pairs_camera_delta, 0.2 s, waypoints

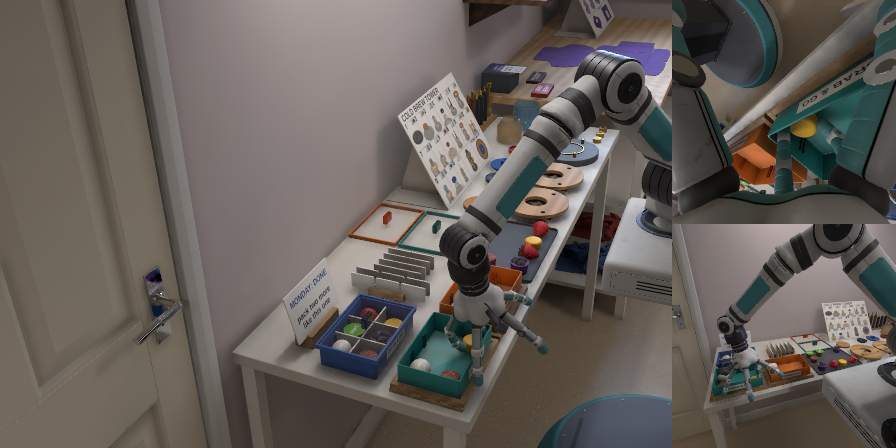R 308 234 1535, 30 77 56, -78 -15 61, 116, tips 0 -119 127, 112 -36 129, 31 44 146, -15 20 156, -112 -36 129. Base. Camera 988, -6 -88 -47

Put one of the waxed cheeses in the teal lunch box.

position x=+1 y=+2 z=+2 rotation rx=-0.1 ry=-0.1 rz=+0.1 grip=-3 thumb thumb_x=+0 thumb_y=+0 thumb_z=+0 index index_x=+0 index_y=+0 index_z=+0 middle middle_x=-3 middle_y=-2 middle_z=+0 ring ring_x=+3 ring_y=+1 ring_z=+0 little little_x=+0 little_y=+0 little_z=+0
